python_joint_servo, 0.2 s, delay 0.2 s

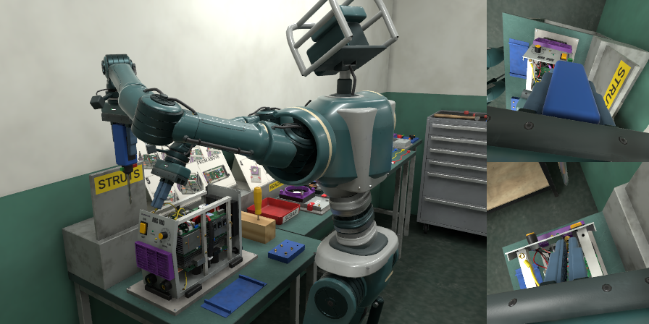R joints 87 -21 -90 55 -89 56 -9, 437 302 1068, 7 54 -84, 99 -12 1, 5. L joints 122 60 -101 86 -75 107 -62, 461 372 1236, 0 -1 -100, 100 2 0, 43. Torso joints 489. Base. Camera -421 1026 1480, 59 -77 -26, -80 -60 -2
right.servo_j([1.512, -0.369, -1.571, 0.960, -1.555, 0.981, -0.150])
right.gripper.move(0.005)
left.servo_j([2.123, 1.042, -1.769, 1.506, -1.301, 1.869, -1.076])
left.gripper.move(0.043)
torso.move(0.489)
base.move(0.000, 0.000, 0.000)

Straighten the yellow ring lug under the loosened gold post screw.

right.servo_j([1.513, -0.250, -1.640, 1.201, -1.770, 0.760, 0.176])
right.gripper.move(0.000)
left.servo_j([2.125, 1.042, -1.768, 1.505, -1.301, 1.871, -1.076])
left.gripper.move(0.033)
